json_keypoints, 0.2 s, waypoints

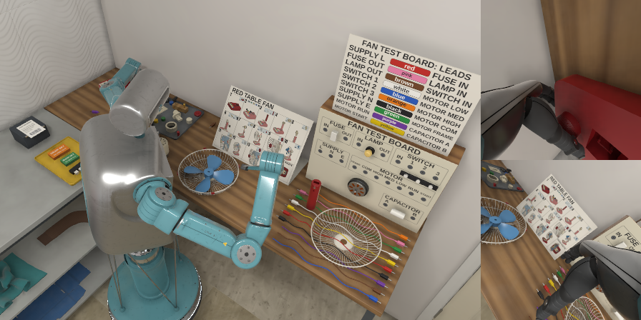R 485 -193 233, -5 -2 -100, 66 75 -4, 96, tips 15 -12 123, 21 106 124, 4 106 125. L 171 917 40, -49 63 -61, -87 -31 38, 88, tips 15 9 124, 21 -94 125, 4 -94 125. Base. Camera 22 -1006 1281, 27 65 -71, 93 -37 2
{"right": {"points": [490.1, -190.7, 352.6, 446.4, -236.5, 235.4, 522.8, -149.4, 230.2], "thumb": [15.0, -12.0, 123.1], "index": [21.2, 105.7, 124.2], "middle": [4.1, 106.3, 125.3]}, "left": {"points": [229.9, 841.5, 112.7, 124.0, 899.8, 60.3, 218.5, 933.7, 19.4], "thumb": [15.2, 9.2, 123.9], "index": [21.0, -94.2, 125.2], "middle": [4.3, -94.2, 125.2]}, "base": [0.0, 0.0, 0.000]}

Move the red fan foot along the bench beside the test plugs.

{"right": {"points": [489.9, -190.2, 352.4, 446.2, -236.0, 235.2, 522.6, -148.9, 230.0], "index": [21.2, 105.6, 124.3]}, "left": {"points": [230.0, 841.9, 112.2, 126.5, 901.0, 58.7, 216.3, 933.2, 19.8], "thumb": [15.1, 8.4, 123.9], "index": [21.0, -88.9, 125.3], "middle": [4.3, -89.1, 125.2]}, "base": [-0.1, -0.2, 0.000]}
